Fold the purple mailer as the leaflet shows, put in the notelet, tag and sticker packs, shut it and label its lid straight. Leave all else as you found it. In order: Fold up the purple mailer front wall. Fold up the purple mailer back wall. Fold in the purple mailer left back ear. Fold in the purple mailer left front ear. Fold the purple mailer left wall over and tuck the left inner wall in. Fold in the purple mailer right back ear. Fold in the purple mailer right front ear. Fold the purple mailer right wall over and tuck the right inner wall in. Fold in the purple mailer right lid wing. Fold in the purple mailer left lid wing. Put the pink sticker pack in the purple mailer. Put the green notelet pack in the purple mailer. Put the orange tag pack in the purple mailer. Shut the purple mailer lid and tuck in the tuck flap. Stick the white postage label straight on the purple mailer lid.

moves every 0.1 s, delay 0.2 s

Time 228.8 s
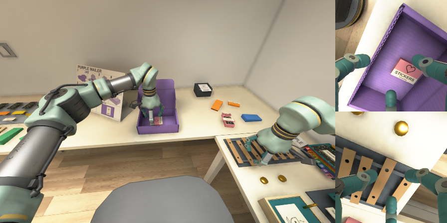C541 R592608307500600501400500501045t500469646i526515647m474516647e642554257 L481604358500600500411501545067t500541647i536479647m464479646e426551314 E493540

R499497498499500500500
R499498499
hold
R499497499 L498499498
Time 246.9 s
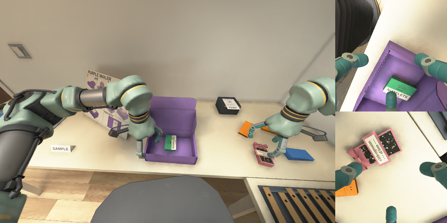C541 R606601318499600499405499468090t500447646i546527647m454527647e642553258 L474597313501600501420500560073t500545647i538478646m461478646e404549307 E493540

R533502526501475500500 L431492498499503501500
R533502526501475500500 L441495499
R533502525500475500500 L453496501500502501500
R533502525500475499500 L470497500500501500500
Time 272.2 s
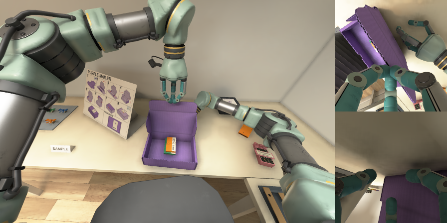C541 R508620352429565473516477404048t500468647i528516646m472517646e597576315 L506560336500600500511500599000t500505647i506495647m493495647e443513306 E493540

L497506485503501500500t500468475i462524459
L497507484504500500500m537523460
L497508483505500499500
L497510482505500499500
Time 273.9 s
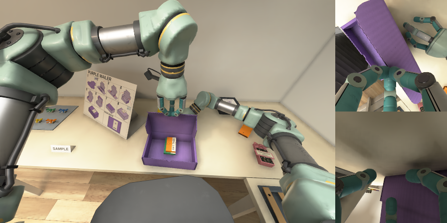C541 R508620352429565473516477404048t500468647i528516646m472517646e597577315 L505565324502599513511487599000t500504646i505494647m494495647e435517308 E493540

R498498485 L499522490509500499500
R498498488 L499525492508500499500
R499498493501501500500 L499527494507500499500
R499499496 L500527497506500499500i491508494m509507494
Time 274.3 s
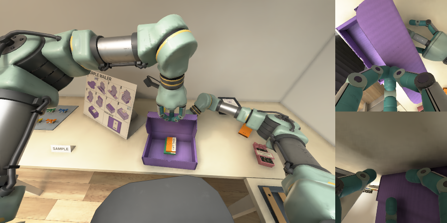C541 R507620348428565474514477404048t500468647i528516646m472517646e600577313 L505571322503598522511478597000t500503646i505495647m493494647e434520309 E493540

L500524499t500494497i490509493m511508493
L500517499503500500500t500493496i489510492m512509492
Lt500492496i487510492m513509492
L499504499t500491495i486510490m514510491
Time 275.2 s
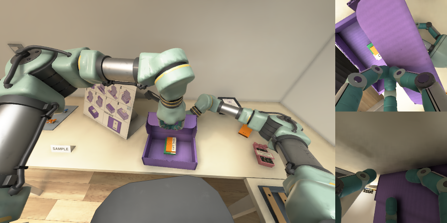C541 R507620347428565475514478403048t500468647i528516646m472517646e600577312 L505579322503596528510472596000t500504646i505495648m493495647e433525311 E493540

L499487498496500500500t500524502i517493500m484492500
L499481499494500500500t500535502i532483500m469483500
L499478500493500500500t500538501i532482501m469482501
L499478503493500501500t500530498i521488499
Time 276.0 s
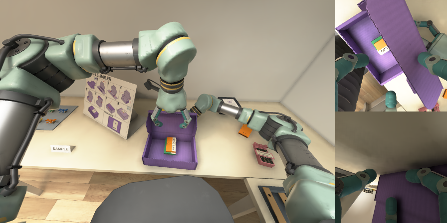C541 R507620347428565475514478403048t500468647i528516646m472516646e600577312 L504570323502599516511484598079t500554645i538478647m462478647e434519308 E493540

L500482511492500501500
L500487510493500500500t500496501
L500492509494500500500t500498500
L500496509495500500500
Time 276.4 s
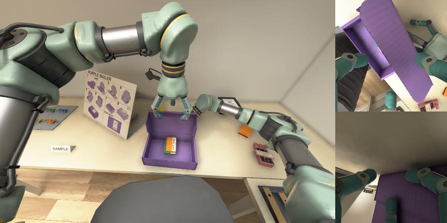C541 R507620347428565475514478403048t500468647i528516646m472516646e600577312 L505565327501600507511493599074t500546647i538478647m461477647e437516307 E493540

L500498509495500500500
L500499508495500501500
L500500508495500501500
L500500508495500501500
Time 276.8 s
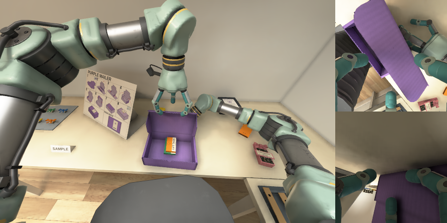C541 R507620347428565475514478403048t500468647i528516646m472516646e600577312 L505564329501600501511499599073t500545647i538478647m461477647e439516307 E493540

L500499509495500500500
L500499509495500500500
L500499508495500500500
L500499508495500500500
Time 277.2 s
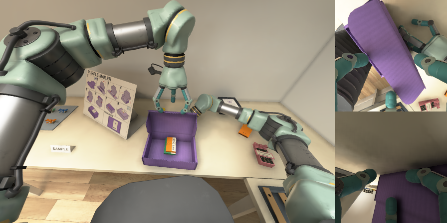C541 R507620347428565475514478403048t500468647i528516646m472516646e600577312 L506564332500600496511504599073t500545647i538478647m461477647e442516308 E493540

L500500508495500501500
L500500508495500501500
L500499508495500500500
L500499506496500500500
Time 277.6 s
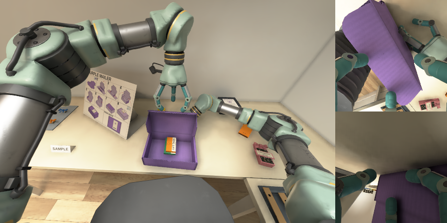C541 R507620347428565475514478403048t500468647i528516646m472516646e600577312 L506565335499599490511510599073t500545647i538478647m461477647e445516308 E493540

hold
hold
hold
hold
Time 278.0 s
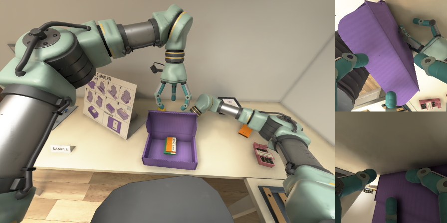C541 R507620347428565475514478403048t500468647i528516646m472516646e600577312 L506565337499599486511514598073t500545647i538478647m461477647e447517308 E493540

R499499496 L498504497
R498499494500501500500 L497508495
L496510488501500500500
L496508481503500500500
R499498497 L496507474505500499500
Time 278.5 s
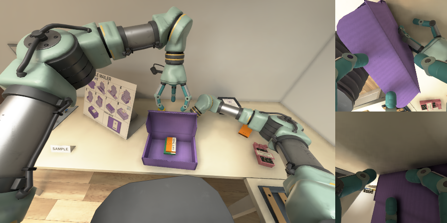C541 R507620346428565476513478403048t500468647i528516646m472516646e601578312 L506567336499599487511514598073t500545647i538478647m461477647e446518308 E493540

L496507470507500499500
Ri501500501 L496510467508500499500e478514504
L496513465509500499500e479515504
L496516464509500499500i501499500
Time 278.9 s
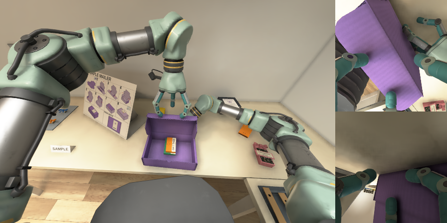C541 R507620345428565476513478403049t500468647i528516646m472516646e601578312 L505569328499600493511507599073t500545647i538478647m461478647e439520309 E493540

L495518464510500499500
Ri499500500 L495521464510500499500
L495523466510500498500
L496526469509500499500
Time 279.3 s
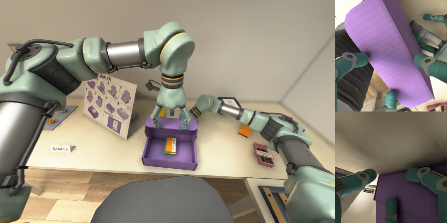C541 R507620345428565476513478403049t500468647i529516647m472516646e601578312 L504575318500600504511496599073t500544646i539478647m461478646e434524310 E493540

L497529473507500499500
L497530478506501499500t500504501
Ri500501499 L498528483504501500500t500508502
L498521490503500500500t500511503
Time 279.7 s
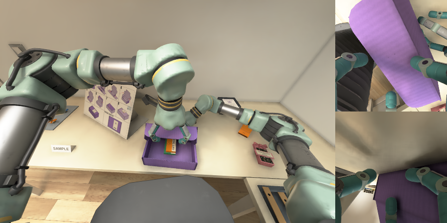C541 R507620346428565476513478403048t500468647i528515647m472516646e601578313 L503581310502599515511485598069t500537644i539477647m461478646e433527312 E493540

Rm500502501 Lt500513504
Ri500502500 L499508499499500500500t500516504
Rm499506502 Lt500517503
Lt500518503
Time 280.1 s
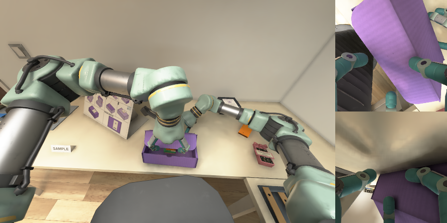C541 R507620347427564476512478403046t500468647i528515646m473511645e601578312 L502585306502598519511481598069t500537645i539477647m461478646e433529312 E493540

Rm498508502 Lt500519502
Ri500503501m497509502 Lt500519502
Rm496510502 Lt500519501
Rm496511503 L500504503t500518501
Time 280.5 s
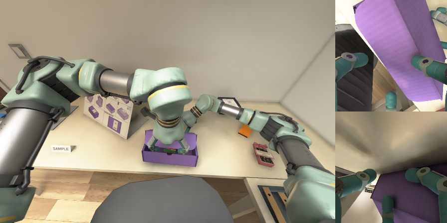C541 R507620347427564476512478403046t500468647i528516646m473509645e601578312 L502586306503598519511481598071t500542646i539477647m461478646e433530312 E493540

Rm495512503 Lt500518501
Rm497516503
Rm496518502
Rm496519502 Lt500516501
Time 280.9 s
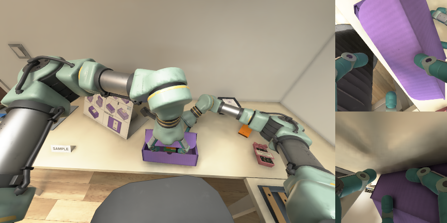C541 R507620347427564476512478403046t500468647i528516647m473508646e601578312 L502585306503598519511481598074t500545646i539477647m461478646e433530312 E493540

Rm494518502
Rm494518502
Rm494519502
Rm494520502 L500503503
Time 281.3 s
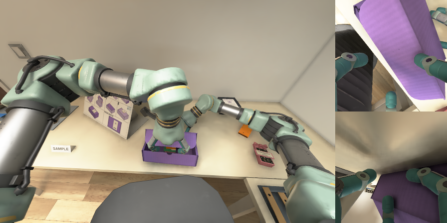C541 R508620347427564477512478403047t500468647i528517647m472510646e601578312 L502585306503598519511481598074t500545646i539477647m461478646e433529312 E493540

Rm494521502 L500500502497500501500t500515501
Rm494522502 L500497500496500501500
Ri500500499m495522501 L500494500
Rm495521500 L500493499495500501500t500514502
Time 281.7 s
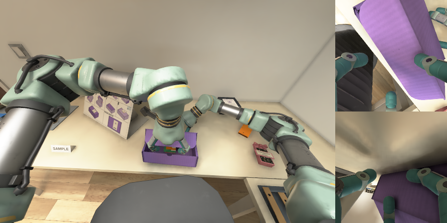C541 R507620347427565476512478403048t500468647i528518647m472514647e601578312 L502584306502598519511481598074t500545646i539477647m461478646e434529312 E493540

Ri500499500 L500492500495500501500t500513502
Rm496514500 L500491502494500501500t500511501
Rm497513500 L500490506493500500500t500508501
Ri500499500m498511500 L500488509492500500500t500505500
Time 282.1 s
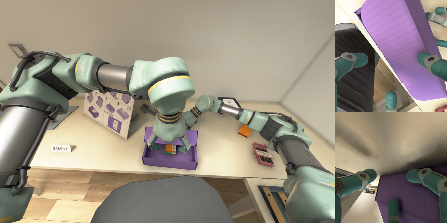C541 R507620346428565476512478403052t500468647i528517647m471522647e601578312 L502581305502599516511484598078t500551647i539477647m461478646e434527311 E493540

L500487511492500501500t500502500
Rm498506501 L500485511492500501500t500499500
Rm499499501 L500481510494500501500t500494500
Rm501495500 L500478508t500492499
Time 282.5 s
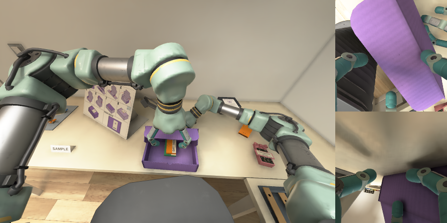C541 R507620345428565476512478403056t500468647i528516647m470531647e601578311 L503578308501600508511491599080t500554647i539477647m461478646e433525311 E493540

Rm503491499 L500476506t500493499
Rm503488499 L500478504
Rm502490499
hold
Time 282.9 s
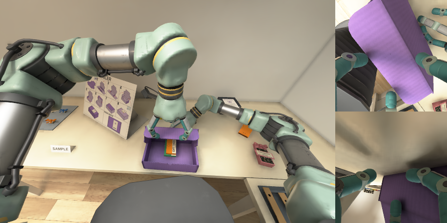C541 R507620345428565476513478403051t500468647i528516647m471522647e601578312 L503571310501600505511495599074t500546647i539477647m461478646e433521309 E493540

L499496500
hold
hold
hold
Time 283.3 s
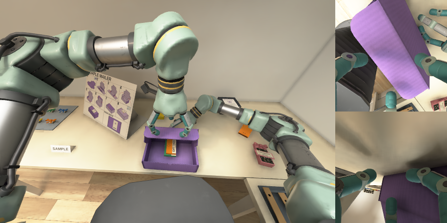C541 R507620345428565476513478403049t500468647i528516647m472517646e601578312 L503569311501600505511495599074t500546647i539477647m461478646e433520308 E493540

R499499497500499500500 L501503504502499500500
R498499495 L503508508504498500500
R498499493500498500500 L503513507504497499500
R498499492 L501516502
R498499492500498500500 L499516494503499499500
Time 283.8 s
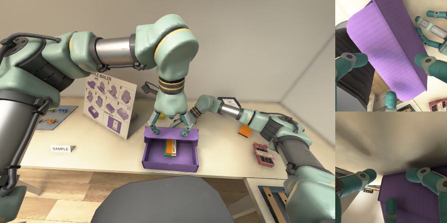C541 R507620345428565475514478403049t500468647i528516647m472517646e601578312 L504571313501600508509492599074t500546647i539477647m461478646e434521309 E493540

R498499492 L498516488503500500500
L498517483503500500500
L498518481504500500500
L498520481504500499500i500501500
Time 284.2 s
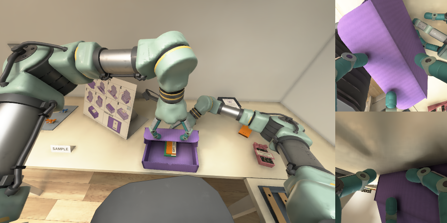C541 R506620343428565474515478404049t500468647i528516647m472517646e601578311 L504577311501599511508489599074t500546647i539477647m461478646e434524310 E493540

Ri500501500 L498522482504500499500
L498522484504500499500
L499521487i499500500
Ri500502500 L499515491502500500500
